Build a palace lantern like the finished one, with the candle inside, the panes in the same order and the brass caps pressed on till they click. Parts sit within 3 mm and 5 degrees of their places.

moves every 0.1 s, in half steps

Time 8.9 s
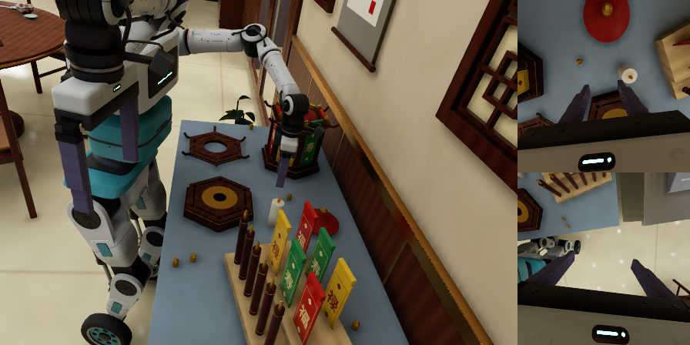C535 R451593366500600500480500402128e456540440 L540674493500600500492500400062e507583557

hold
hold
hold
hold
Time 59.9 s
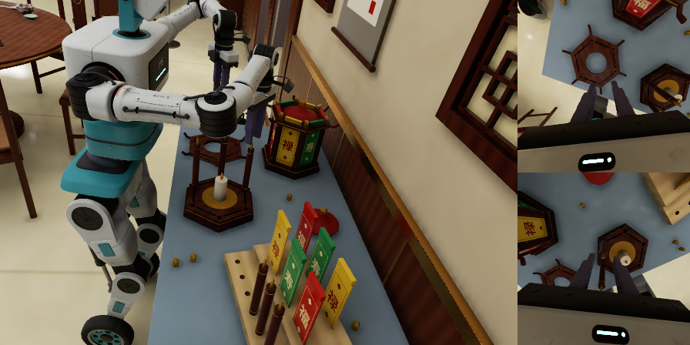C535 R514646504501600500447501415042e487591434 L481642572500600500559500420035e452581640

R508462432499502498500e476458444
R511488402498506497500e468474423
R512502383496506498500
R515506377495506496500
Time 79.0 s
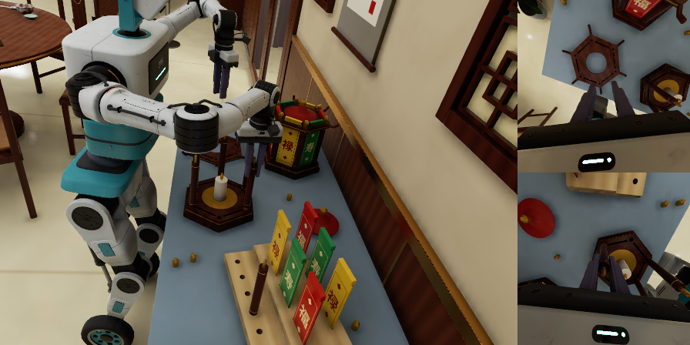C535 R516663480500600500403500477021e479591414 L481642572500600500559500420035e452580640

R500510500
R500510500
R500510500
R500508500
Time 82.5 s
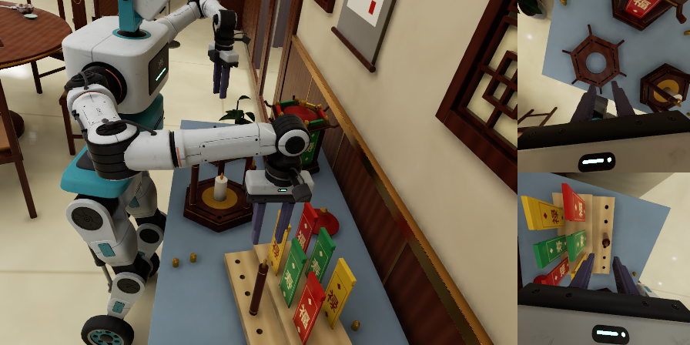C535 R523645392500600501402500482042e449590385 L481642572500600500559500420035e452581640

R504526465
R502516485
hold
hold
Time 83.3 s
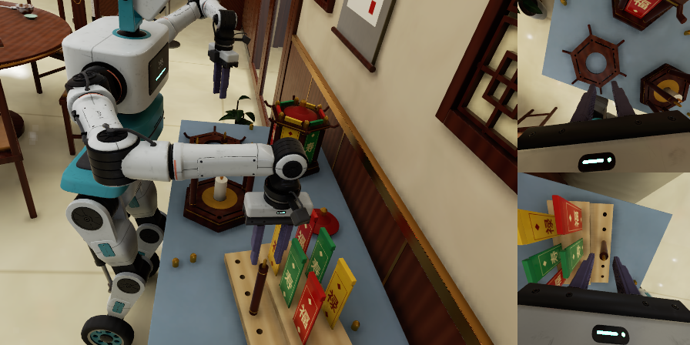C535 R523655388500600500402500482042e448594384 L481642572500600500559500419035e452581640

R500574500e495516496
R501560502
R501540502
R500520500
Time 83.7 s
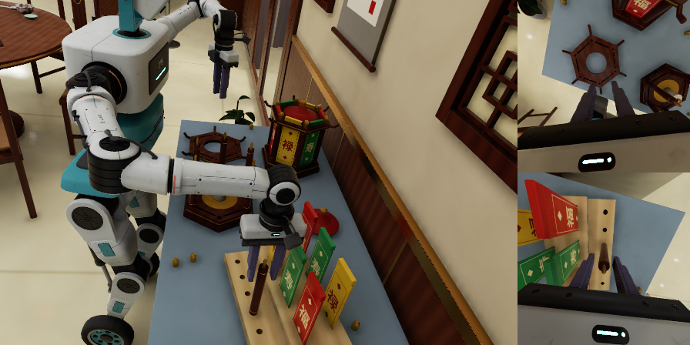C535 R523668388500600500402500482042e448597384 L481642572500600500559500419035e452580640

hold
hold
hold
R500500500500500500460
R500500500500500500460
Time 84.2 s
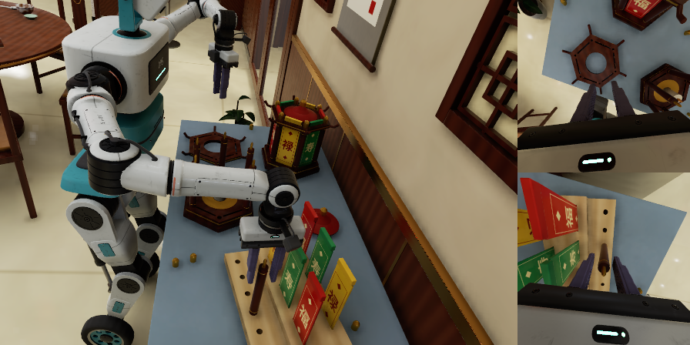C535 R523669388500600500402500482042e448597384 L481642572500600500559500420035e452581640

R500500500500500500460
hold
R500500500500500500473
hold
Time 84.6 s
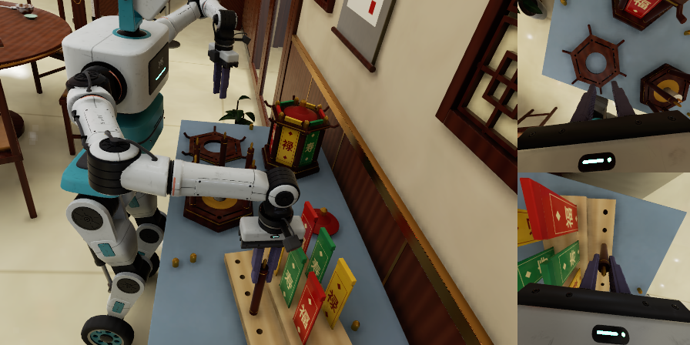C535 R523669388500600500402500482021e448597384 L481642572500600500559500420035e452581640

R500484500
R500456500
R498436508
R492436526
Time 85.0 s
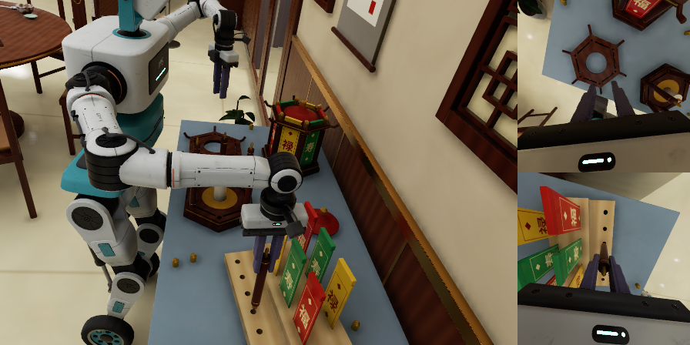C535 R523659389501600500402501482021e447595384 L481642572500600500559500420035e452580640

R481454553
R471476585
R462492604501498502500
R461498614501496502500
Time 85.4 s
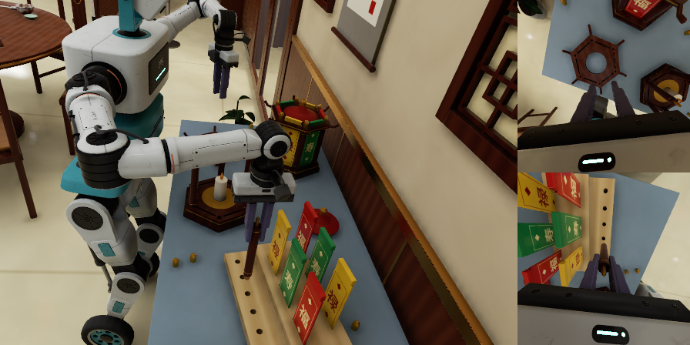C535 R517655405501600500402501481021e445594382 L481642572500600500559500419035e452580640

R460498617e508490505
R460498620501498502500e517490509
R458498621503498501500e528490516
R459500618503496501500e532488518
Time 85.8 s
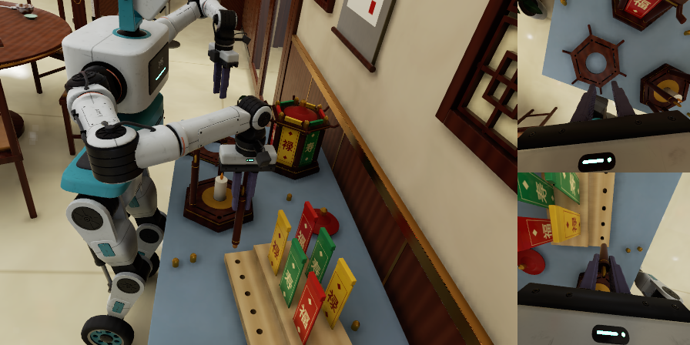C535 R507654434501600500402501479021e448592384 L481642572500600500559500419035e452580640

R459498618
R460498620501498502500
R464502610501498502500
R467512597
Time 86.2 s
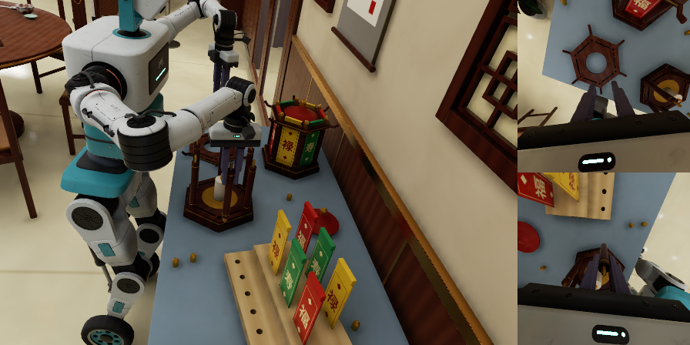C535 R498654458500600499403500477021e459589392 L481642572500600500559500420035e452580640

R475522571
R485532541
R494528517e510504508
R499514505
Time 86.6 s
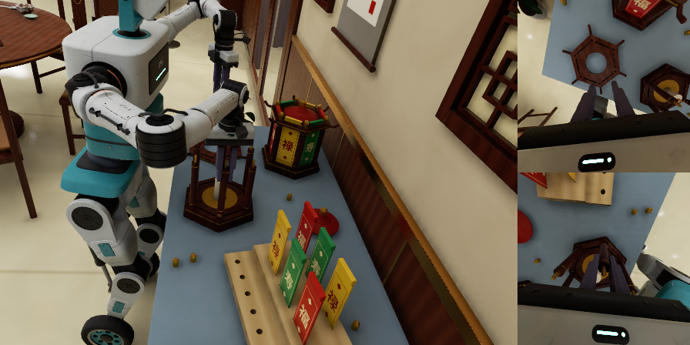C535 R495660466500600500403500477021e465590397 L481642572500600500559500419035e452581640

hold
R500500500500498500500
hold
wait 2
R497502499
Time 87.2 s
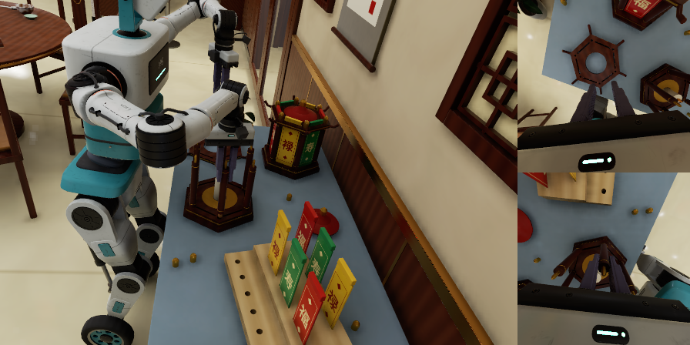C535 R495660466500600500403500476021e465590397 L481642572500600500559500419035e452581640

R497506499
R498510501
R500510500
R500510500
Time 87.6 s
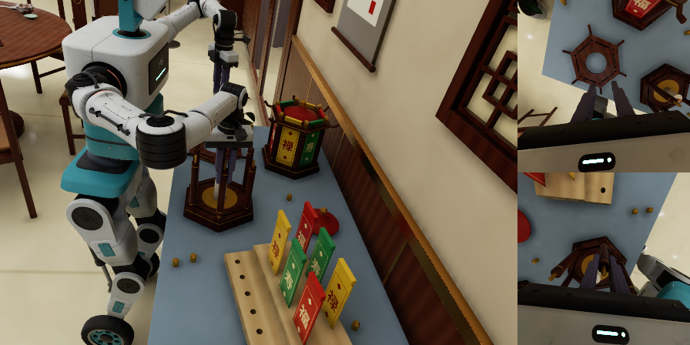C535 R495662466500600500403500476021e466591397 L481642572500600500559500420035e452581640

R500510500
R500510500
R500510500
R500510500
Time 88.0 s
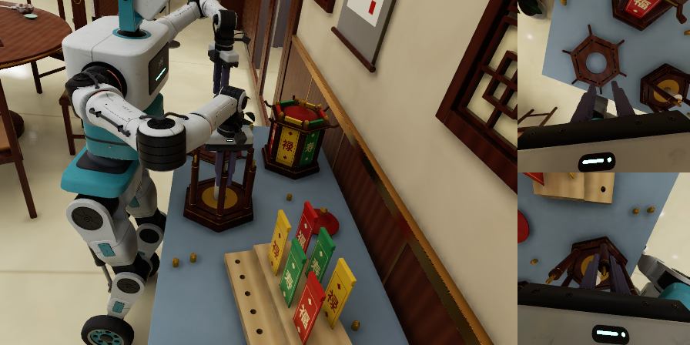C535 R495664466500600500403500476021e466592397 L481642572500600500559500420035e452581640

R500510500
R500510500
R500508500
hold
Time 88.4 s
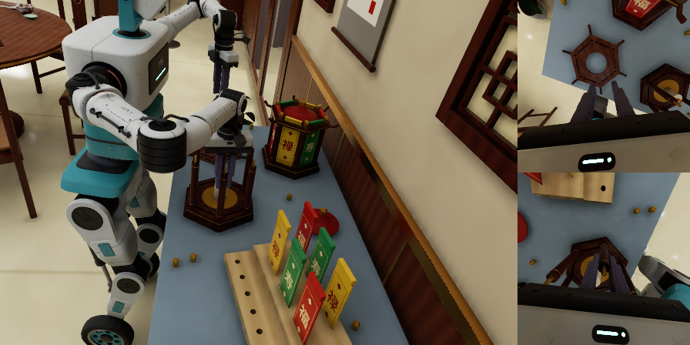C535 R495666466500600500403500476021e466593397 L481642572500600500559500420035e452581640

R500500500
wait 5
R500500500500500500514 L500500500500500500540
L500500500500500500540
L500500500500500500540
L500500500500500500540
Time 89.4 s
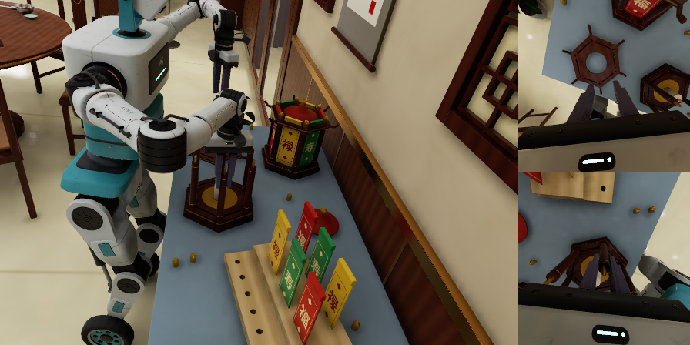C535 R495666466500600500403500476021e466593397 L481642572500600500559500419054e452581640

L500500500500500500528
hold
hold
R500476500 L508520505500492500500
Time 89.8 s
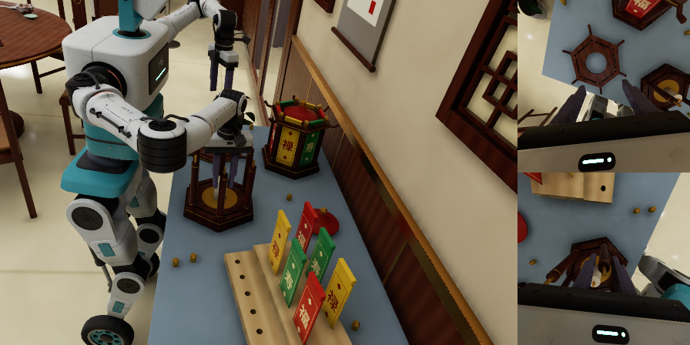C535 R495666466500600500403500476035e466593397 L481642572500600500559500420082e452581640

R500444500 L516548511500482500500
R502416499 L523570514500470500500
R500402500 L527580519500460500500
R500410488 L530582519500454500500
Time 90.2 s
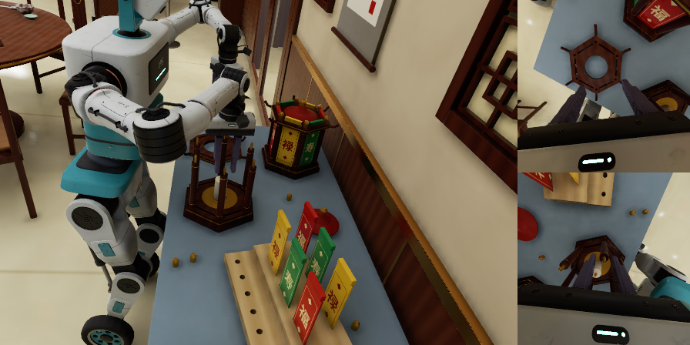C535 R495649466500600500403500476035e465586397 L486656575499600500575501434082e453586642

R501432471 L529580518499450498500e504520500
R501460443 L526578517501450497500
R502486417e446508456 L528576516501450497500
R501502397e432518450 L528578516500448500500
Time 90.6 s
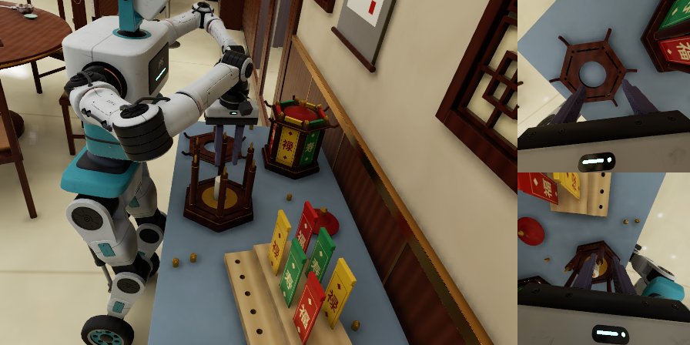C535 R495639457500600500403500476035e457584391 L491671578500600500593501462082e454591641

R503506389e426522451 L529578518499450498500
R501506385e430522460 L527580519499454498500
R501506385 L527580519499458498500
R503506384 L525568515502468499500
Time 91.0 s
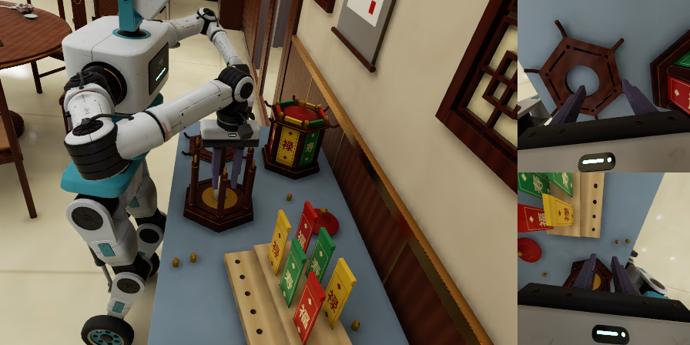C535 R496641430500600501403500476035e440590381 L498691583500600500600500502082e458596640

R504506386 L518554510502480499500
R503506389 L510532505499492498500
R503506391 L504510502499498498500
R501504408 L501500502
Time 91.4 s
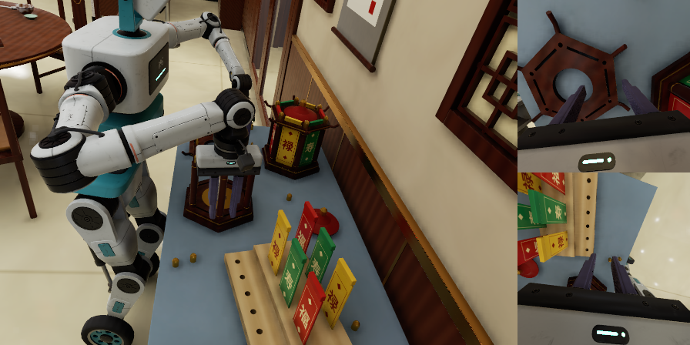C535 R497642405500600501403500476035e430594377 L501699584500600500599500512082e461598638

R499504433
R501502462
R502500487
hold
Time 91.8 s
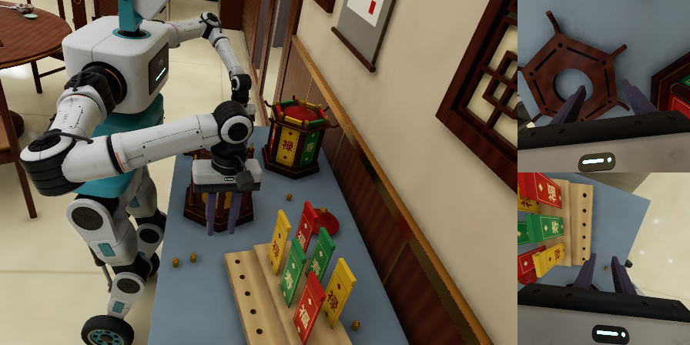C535 R497642395500600501403500476035e427595376 L501699584500600500599500511082e461598638

hold
hold
R500500500
L500506500
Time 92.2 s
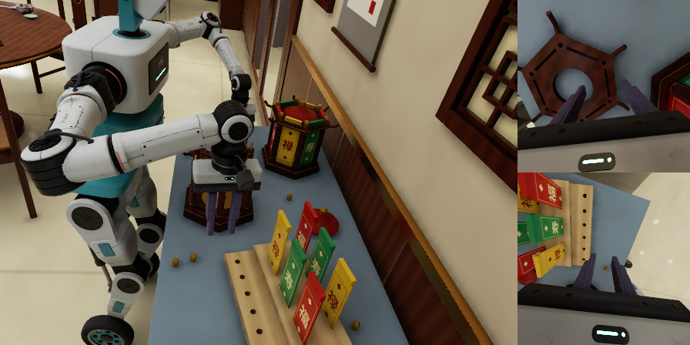C535 R497642396500600500403500476035e427595376 L501699584500600500599500511082e461598638

L500524500
L500538500
L500538500
L500528500
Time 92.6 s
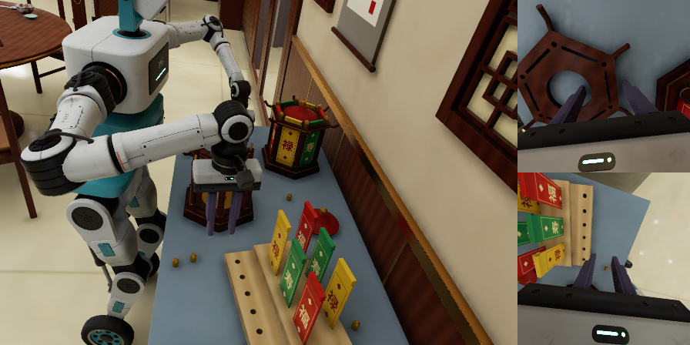C535 R497642396500600500403500476035e427595376 L501706584500600500599500511082e463601637

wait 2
L500500500
hold
L498500501500500500460
L498500501500500500460
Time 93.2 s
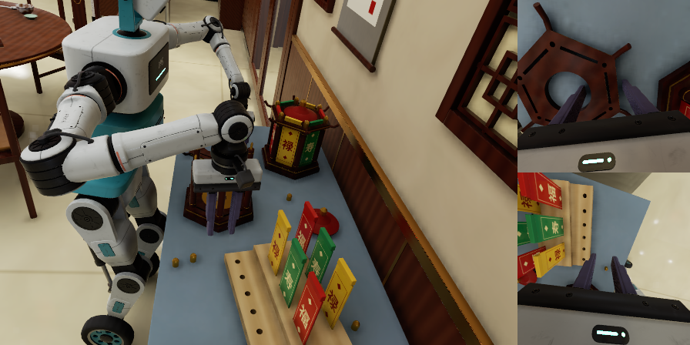C535 R497642396500600500403500476035e427595376 L501707585500600500599500511082e463601637

L500500500500500500460
hold
hold
L500500500500500500460
